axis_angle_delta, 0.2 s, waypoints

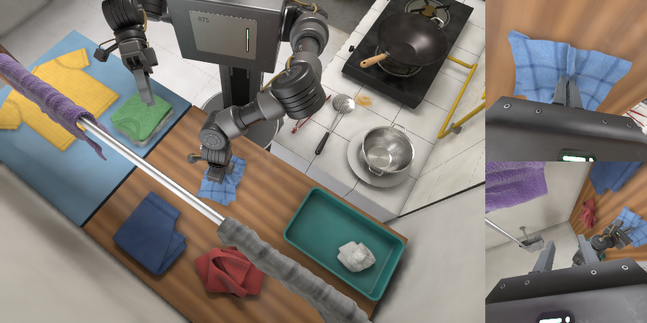R 498 -91 1162, 79 43 -43, -37 -21 -90, 45. L 527 72 794, 0 0 -100, -99 10 0, 3. Base. Camera 841 224 1751, -37 -9 -93, -22 98 -1

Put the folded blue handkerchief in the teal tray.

right position: 0.0 0.0 0.0
left position: 0.0 0.0 1.2; rotation: -0.30 0.68 -0.67 0.4; gripper: 0.5
base: 0.0 0.0 0.0
